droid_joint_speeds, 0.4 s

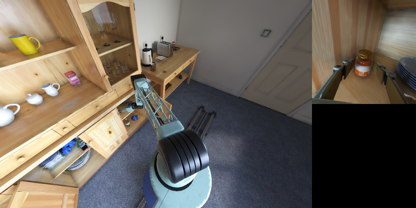R joints 31 97 70 -70 -65 13, 975 -229 502, 78 52 -34, 56 -83 0, 82. Torso joints 157. Camera 28 148 1584, 41 -53 -74, -79 -61 0

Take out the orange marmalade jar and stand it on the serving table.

[-0.02, 0.07, -0.25, -0.22, 0.01, 0.20, 0.53, 0.000]
